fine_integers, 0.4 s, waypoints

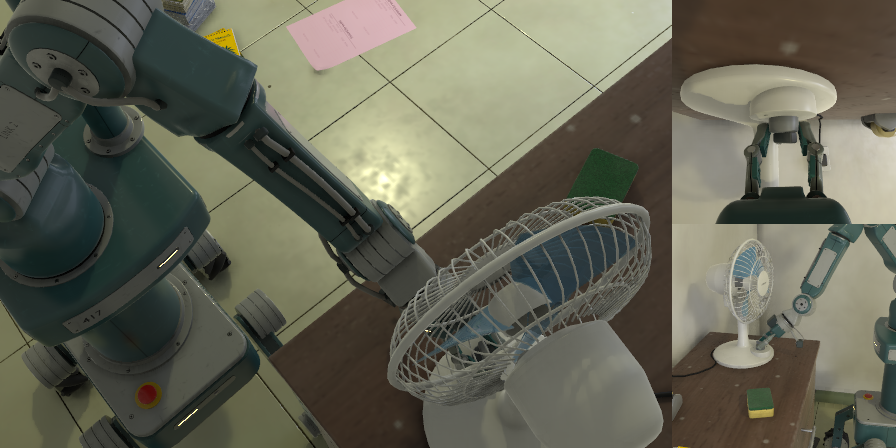R 547 291 854, 72 16 -68, -21 98 0, 30. Camera 696 43 1699, -42 25 -88, 66 74 -10
54732,29114,85350,-2506,23017,1086,3030

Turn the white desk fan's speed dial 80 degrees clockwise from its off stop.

54954,29250,85466,1056,23074,-540,1888
